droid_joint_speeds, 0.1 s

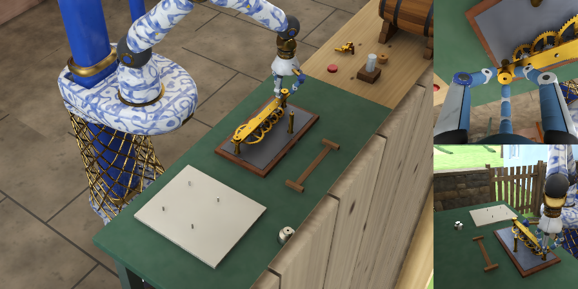R joints -18 37 26 98 -20 50 -164, 444 294 908, 0 0 -100, -80 -60 0, 35, tips 0 -25 147, 22 12 146, -22 13 146. Torso joints 531. Base. Camera 1177 -971 2094, -45 55 -70, 79 61 -4

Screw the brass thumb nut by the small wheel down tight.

[-0.01, -0.01, -0.01, -0.01, 0.01, 0.02, 0.04, 0.78, 0.000, 0.029, 0.006, -0.023, -0.011, -0.001, 0.022, -0.015, -0.002, 0.000, 0.000, 0.000, 0.00]
